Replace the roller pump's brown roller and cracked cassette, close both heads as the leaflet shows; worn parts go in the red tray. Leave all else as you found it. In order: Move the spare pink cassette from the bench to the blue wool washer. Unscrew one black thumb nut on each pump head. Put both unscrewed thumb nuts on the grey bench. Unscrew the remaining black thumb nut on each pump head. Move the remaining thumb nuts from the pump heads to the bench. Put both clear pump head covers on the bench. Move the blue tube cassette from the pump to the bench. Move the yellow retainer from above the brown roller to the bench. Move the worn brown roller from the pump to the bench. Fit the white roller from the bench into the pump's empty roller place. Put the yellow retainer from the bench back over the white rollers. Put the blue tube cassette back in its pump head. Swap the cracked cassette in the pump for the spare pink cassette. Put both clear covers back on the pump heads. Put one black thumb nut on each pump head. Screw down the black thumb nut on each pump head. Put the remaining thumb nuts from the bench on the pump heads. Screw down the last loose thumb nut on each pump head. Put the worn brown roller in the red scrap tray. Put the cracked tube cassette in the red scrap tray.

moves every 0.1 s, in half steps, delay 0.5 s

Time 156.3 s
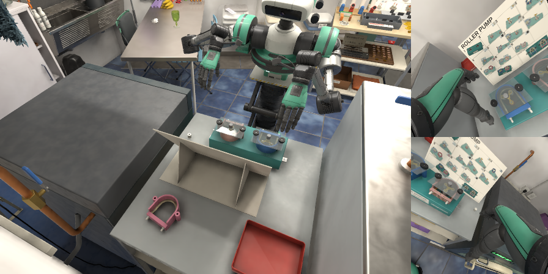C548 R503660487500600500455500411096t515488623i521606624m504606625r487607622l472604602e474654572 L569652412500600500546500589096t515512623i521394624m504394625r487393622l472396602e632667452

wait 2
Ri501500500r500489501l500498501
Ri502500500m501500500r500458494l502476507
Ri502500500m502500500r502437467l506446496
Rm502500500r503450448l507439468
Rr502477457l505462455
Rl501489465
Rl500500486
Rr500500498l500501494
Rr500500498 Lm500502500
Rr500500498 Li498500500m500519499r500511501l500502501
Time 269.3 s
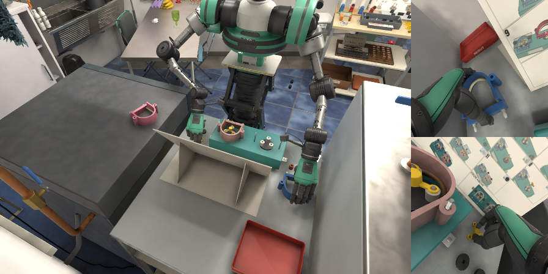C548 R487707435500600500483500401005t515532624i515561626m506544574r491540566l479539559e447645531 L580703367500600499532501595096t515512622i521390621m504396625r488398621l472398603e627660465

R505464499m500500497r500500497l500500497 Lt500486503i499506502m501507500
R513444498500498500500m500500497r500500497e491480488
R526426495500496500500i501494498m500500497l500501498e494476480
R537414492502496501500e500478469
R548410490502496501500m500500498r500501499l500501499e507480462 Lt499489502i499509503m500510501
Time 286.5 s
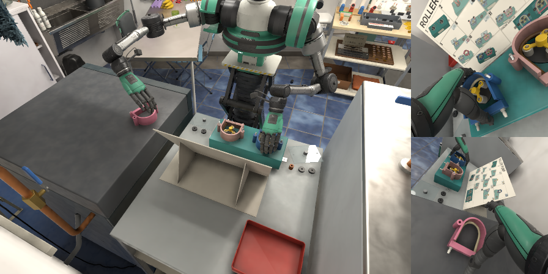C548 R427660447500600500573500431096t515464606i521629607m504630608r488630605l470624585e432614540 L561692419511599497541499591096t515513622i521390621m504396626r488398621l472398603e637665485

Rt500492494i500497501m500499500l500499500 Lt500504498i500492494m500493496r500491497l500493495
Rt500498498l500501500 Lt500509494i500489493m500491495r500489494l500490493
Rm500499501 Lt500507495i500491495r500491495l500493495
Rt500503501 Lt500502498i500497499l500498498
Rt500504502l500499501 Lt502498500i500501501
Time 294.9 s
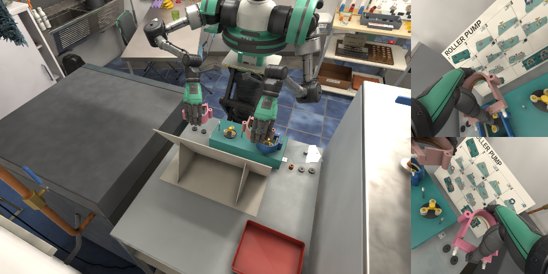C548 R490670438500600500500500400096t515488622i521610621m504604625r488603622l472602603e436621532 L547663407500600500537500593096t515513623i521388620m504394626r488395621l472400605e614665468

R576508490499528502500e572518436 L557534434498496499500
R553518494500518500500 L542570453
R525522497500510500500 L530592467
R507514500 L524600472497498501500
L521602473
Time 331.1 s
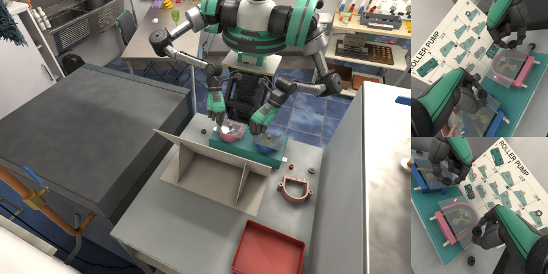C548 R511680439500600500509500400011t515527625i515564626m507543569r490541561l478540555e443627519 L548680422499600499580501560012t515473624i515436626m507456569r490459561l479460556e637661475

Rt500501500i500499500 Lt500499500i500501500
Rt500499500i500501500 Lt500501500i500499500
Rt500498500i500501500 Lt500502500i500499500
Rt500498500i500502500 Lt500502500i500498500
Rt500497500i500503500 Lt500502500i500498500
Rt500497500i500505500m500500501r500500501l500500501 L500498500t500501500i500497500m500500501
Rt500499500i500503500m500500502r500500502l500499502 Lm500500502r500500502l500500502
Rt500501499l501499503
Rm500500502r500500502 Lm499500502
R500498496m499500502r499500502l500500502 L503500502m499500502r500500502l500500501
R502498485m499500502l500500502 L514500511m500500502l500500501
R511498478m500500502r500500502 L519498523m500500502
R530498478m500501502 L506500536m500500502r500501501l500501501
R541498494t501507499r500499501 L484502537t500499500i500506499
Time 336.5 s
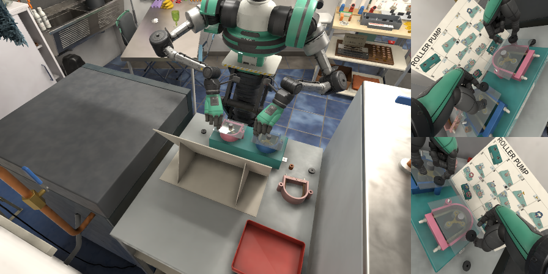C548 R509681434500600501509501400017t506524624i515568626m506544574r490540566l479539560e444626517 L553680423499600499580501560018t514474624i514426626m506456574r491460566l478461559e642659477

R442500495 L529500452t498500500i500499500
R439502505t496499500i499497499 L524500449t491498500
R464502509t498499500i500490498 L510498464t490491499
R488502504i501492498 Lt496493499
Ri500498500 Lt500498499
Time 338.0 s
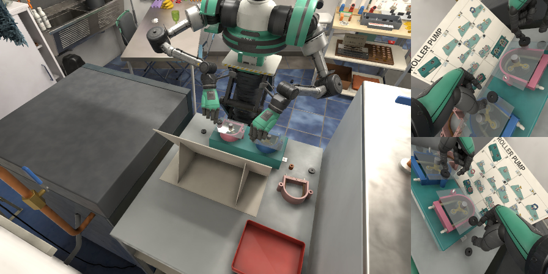C548 R505681444500600500510500400016t515525625i515569626m506544574r490540566l479539560e439626526 L548680415499600499580501560015t515474624i515432625m506457574r491460566l478461559e635659471

R554500507 L467500543
R559500508t511503500 L462500554
R545500541t519506501 L455500520i502510499
R526498572t526511501 L449498472
R486500546t513509499e474492538 L481498454i500502500
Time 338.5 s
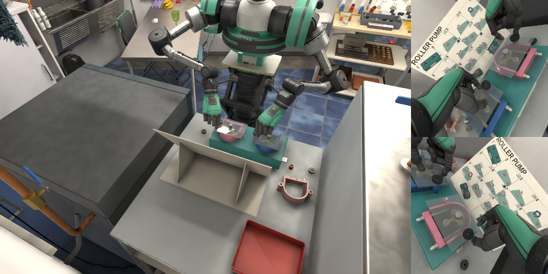C548 R507681434500600500510500400017t512524625i515569626m506544574r490540566l479539560e443625518 L555680422499600499580501560015t515474624i515431625m506457574r491460566l478461559e643659478

R457502505t500501500 L517500457i499500500
R442500495t495499501 L528500454i500499500
R439502496502502501500t495498500i499499499 L529500452t493498499
R461502467t497499500i499491498 L544500485t491492499
R492500436i500491498 L555500529t496493499
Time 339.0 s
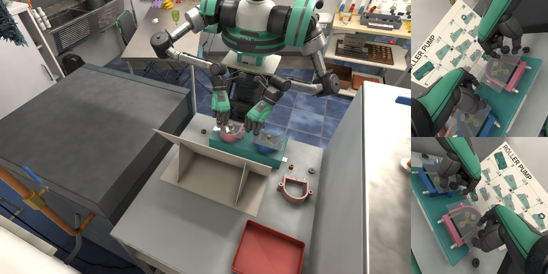C548 R516680442500600499510499400016t517525624i515569626m506544574r490540566l479539560e444628517 L543680426500600499580501560015t515474624i515432625m506457574r491460566l478461559e634662475

R527498456i500498500 L527502544t500498500
R547498496 L487500541t501500500
R556500508e519506472 L470500545t502501500
R559500508t510502501 L463500553i501504500
R543498540t518506501 L454500519i502511499
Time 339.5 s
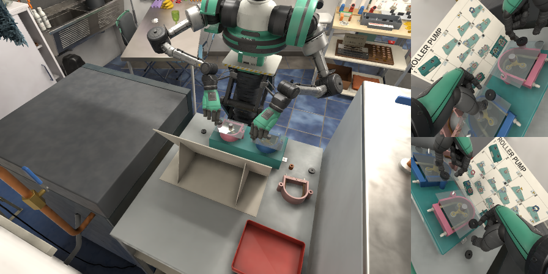C548 R505681440500600500510500400016t516525624i515570625m506544574r490540566l479539560e440625523 L550680417499600500580501560017t515476624i515432625m506457574r491460566l478461559e638659474

R521496569t522514501 L449498472
R483500543t508508499 L480500453i500501500
R456502504t499501500 L517500457
R445502495t496499500 L530498455
R438502498t496498500 L530500450t493498500
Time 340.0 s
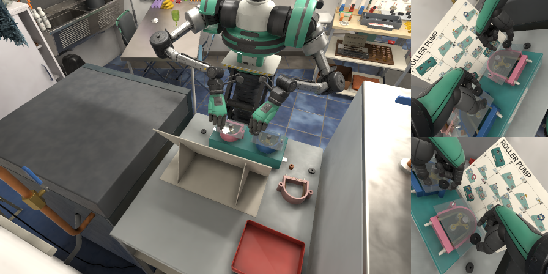C548 R513681435500600501509501400027t500514623i515568625m506544574r490540566l479539560e446626514 L548681428500600499580501560017t515474624i515427626m506457574r491460566l478461559e641660478

R461504472e495488501 L541500483t490492499
R492502444i500491498e517494464 L550500526t495493499
R525498459i499498499 L523500542t500498500
R545496495 L487500541t502500500
R555500505i500501501 L470500545
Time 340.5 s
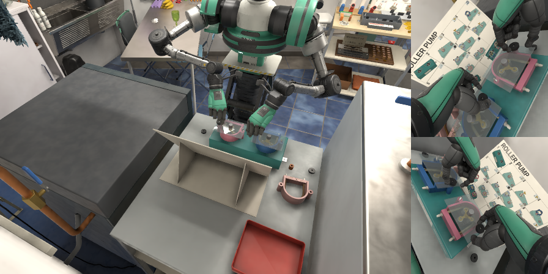C548 R511680442500600499510499401018t517526624i516576626m506544574r490540566l479539560e441626522 L547680420499600500580500560022t523482625i515432625m506457574r491460566l478461559e636660473

R559500508 L465500549e480518509
R540498531t513509500 L458502519i501508499e462520493
R510498553t509512500 L456500476
R478500536t502504500 L484498457i500501500
R456500504t499500500 L517498461
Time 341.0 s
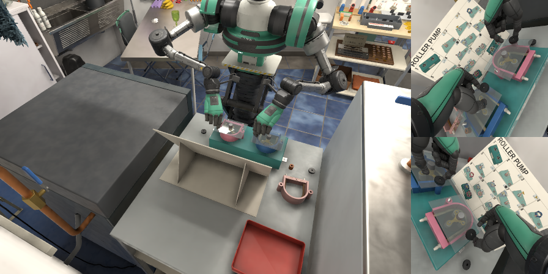C548 R509681435499600501509501400017t508523624i515568625m506544574r490540566l479539560e443625517 L552680422499600499580501560017t514474624i514428626m506457574r491460566l478461559e642659477

R447500496t497498500 L530500458
R442502495 L534500453t494498500
R463502473i499492498e495486501 L542498481t491494499
R493500446 L546500521t495494499
R526498462i500499500 L520500540t499499500
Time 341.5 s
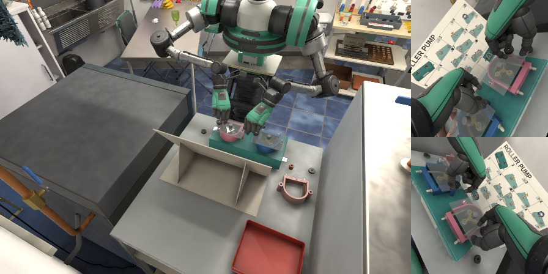C548 R515681443500600500509500400014t518527624i515569626m506544574r490540566l479539560e443627519 L544680424499600500580501560015t516475624i515432625m506457574r491460566l478461559e634662474

R545498495 L485500540t501500500
R554498507 L469500544
R559498508t509502501 L464500551
R545498534t517506501 L458500523i502508499
R523498558t522512501 L457498478
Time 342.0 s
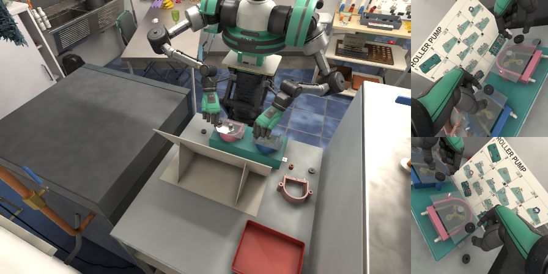C548 R505681436500600500510500400015t515525624i515568625m506544574r490540566l479539560e442624520 L553680419499600499580501560015t514475624i515432626m506457574r491460566l478461559e641659476

R483500536t509507499 L487498457i500501500
R457500502t499501500 L519498458
R445500495t496499500e478482529 L530500455
R442500502t496498500e475480534 L526500450
R453502504 L515498460t490493499
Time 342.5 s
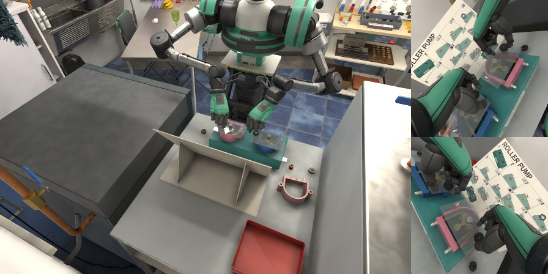C548 R516681438500600500510500401021t511520625i515568626m506544574r490540566l479539560e446627515 L546681428500600499580501560015t515474624i515431626m506457574r491460566l478461559e638661477

R482502503i499491498
Ri500498499 Lt500499500
hold
hold
L502500501
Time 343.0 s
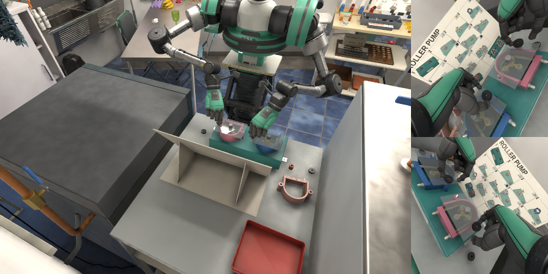C548 R507680442500600500510500400018t516526624i515575626m506544574r490540566l479539560e440625523 L548680417499600500580501560019t517478625i515432626m506457574r491460566l478461559e636660473

hold
L502500501
hold
hold
hold
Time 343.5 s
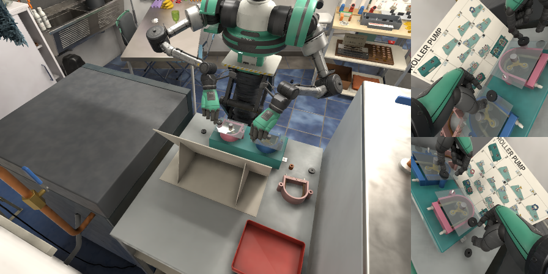C548 R505681443500600500510500400015t515525624i515568625m506544574r490540566l479539560e439624525 L549680415499600499580501560015t515474624i515432626m506457574r491460566l478461559e636660472

hold
hold
hold
R493484503500502500500t500499500i500502500 L505472499500498500500t500501500i499499500
R485478510500504500500 L516448496500494500500
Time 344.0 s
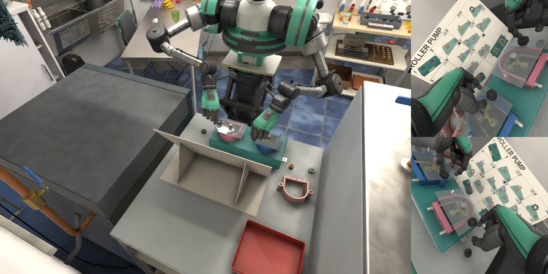C548 R505681443500600500509500400015t515525624i515568625m506544574r490540566l479539560e439624525 L549680415499600499580501560015t515474624i515432626m506457574r491460566l478461559e636659472

R471514517500508500500 L546456481500482500500t500501500i500499500
R459564524500510500500 L575484469500470500500
R457588528500512500500 L593500463500466500500
R458582526500512500500 L595504464500464500500e538492537
R467564520500510500500 L593514463500464500500e530498539
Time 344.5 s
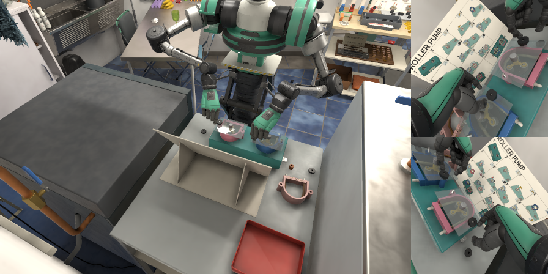C548 R505680443500600500509500400016t515525624i515568625m506544574r490540566l479539560e439624525 L549679415499600499580501560015t515474624i515432626m506457574r491460566l478461559e637659472

R476544513500506500500 L591528462500466500500
R487524506 L587546464501468498500
L582556465501468498500
L579562466500468500500
L579562466498468499500
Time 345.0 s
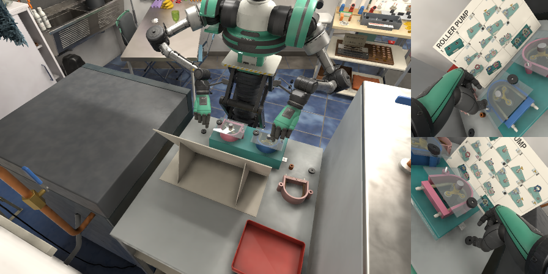C548 R495693449500600501500501400017t515524624i516570625m506544574r490540566l479539560e437628534 L568674408499600499563501578017t515475624i515431626m506457574r491460566l478461559e645656476

L577560470498470499500
L570556473500474500500
L554544477500480500500
L535530484498486499500
L519514493498492499500
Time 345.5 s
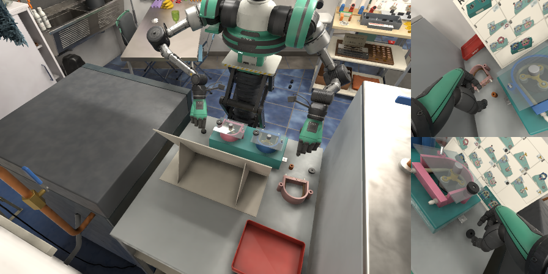C548 R492700450500600501498501400017t515524624i516570625m506544574r490540566l479539560e437629537 L591686398499600500537501593017t515475624i515431626m506457574r491460566l478461559e650657487

hold
Ll501500501
hold
hold
hold
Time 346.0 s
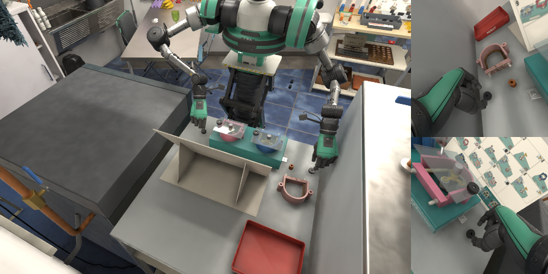C548 R492699450500600501498501400017t515524624i516570625m506544574r490540566l479539560e437629537 L606698392499600499517501599017t515475624i515431626m506457574r491460566l478461559e649659491

R504500500
hold
hold
hold
hold
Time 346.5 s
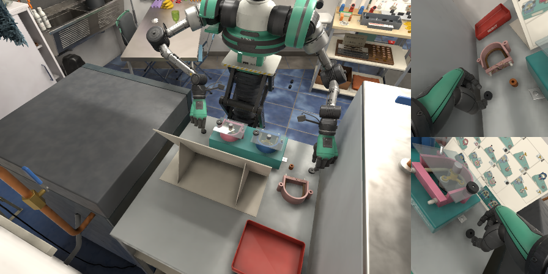C548 R491700451500600501498501400017t515524624i516570625m506544574r490540566l479539560e437629537 L607699391501600498516501599017t515475624i515431626m506457574r491460566l479461560e649659491

hold
Ll500500499
hold
R504508500 L508510498
R506526501 L507532497503498507500
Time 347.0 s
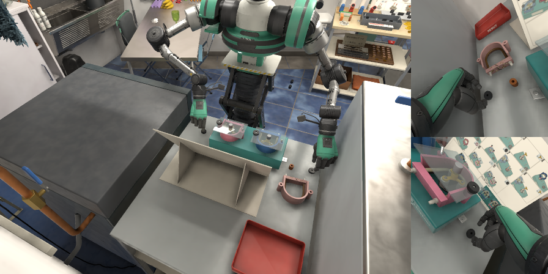C548 R492700451500600501498501400017t515524624i516570625m506544574r490540566l479539560e437630537 L607699392502600498516501599017t515475624i515431626m506457574r491460566l479461560e649659491

R508538502 L507548497506498509500
R505538499 L506546494
R502526497e505506496 L508534495505498508500
R502512497e502500497
Re498498499 L509508496
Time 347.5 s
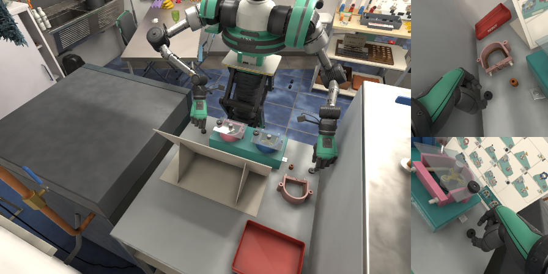C548 R492701451500600500498500400017t515524624i516570625m506544574r490540566l479539560e437630537 L607700391502600498516502599017t515475624i515431626m506457574r491460566l479461559e649659491

R504500500 Ll500500501
hold
hold
hold
hold
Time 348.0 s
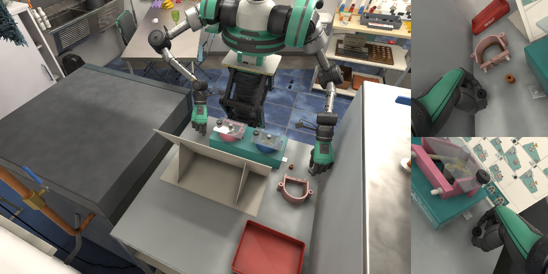C548 R492708451500600501498501400017t515524624i516570625m506544574r490540566l479539560e438633536 L606707391501600499515501599017t515475624i515431626m506457574r491460566l479461559e647661492

Rt500505500i499497500 Lt500495500i500506500
hold
Rt500505500 Lt500495500i500506500
Rt500504500i500496500 Lt500499499i500503499
Rt500504500 Lt501496499i501506498m500500499r500500499l500500498
Rt500501500i501499500 Lm500500497r500500498l500500497
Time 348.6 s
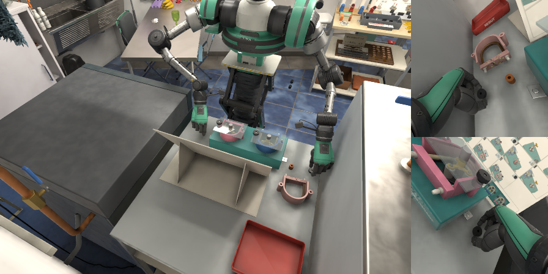C548 R492708451500600501498501400017t515524624i516570625m506544574r490540566l479539560e438633536 L606708391501600499515501599017t515475624i515431626m506457574r491460566l479461560e647661492

Rt500503499i501497499m500500498r500501498l500500498 Lt500494499r500500497
Rt500505499i500495499m500500497r500500497 Lt500495499m500500497l500500497
R503494499i500495499m500500497r500500497l500500497 L509498496
R503482499t501505499m500500497r500500497 L509488496m500500498r499499498l500499498
R508460495m500500497l500501498 L503470499503504507500
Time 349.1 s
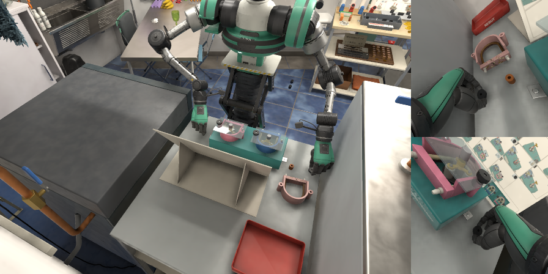C548 R492708451500600500498500400011t515529625i515567625m506544574r490540566l479539560e438633536 L606707391501600499515501599011t515473624i515436625m506456574r491460566l479461560e647661492

R516438493r500501498 L490450508500512507500
R525418490500498500500 L474442519503522507500
R530402485e498468473 L457440528502532504500
R535398481500496500500e500464462 L446440531501536503500
R539398479 L443440533501538503500
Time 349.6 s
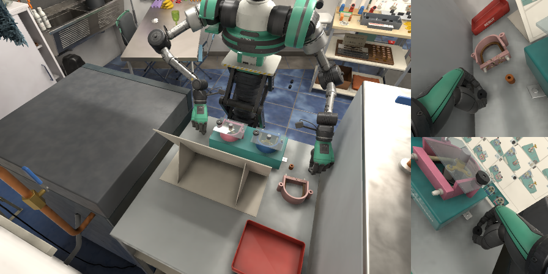C548 R492706451500600500498501400010t515530625i515566625m506544571r490540563l478539557e438632536 L606707392501600500515500599011t515472624i516436625m506456570r490460562l479460556e647661492

R552420473502496501500 L444442534502538501500
R575454461502494501500 L447440533500538500500
R594484449500492500500 L448440532500538500500
R600496446500492500500e562508409 L448442532501538503500
R598498447500492500500e568502415 L448448532501536503500
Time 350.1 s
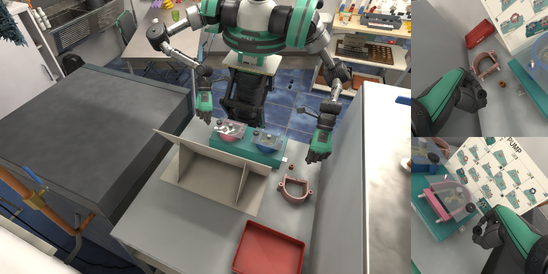C548 R499684447500600500499500400010t515530625i515566625m506544569r490541561l478540555e437625531 L599693396498600500535501594011t515472624i516436625m507456569r490459561l478460555e652656490

R594500449499492502500e571504426 L450462533500534500500
R578504456497494501500e563506442 L456482527500530500500
R552516473498496499500 L470504519502520501500
R524520487498498499500 L484514511502512501500
R508512495 L492510505
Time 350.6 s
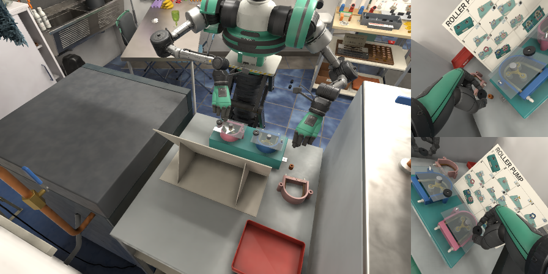C548 R519673437500600501504501400010t515530625i515566625m506544569r490541561l478540555e447625511 L585677405498600500565501576011t515472624i516436625m507456569r490459561l478460555e655651484

hold
hold
hold
hold
hold
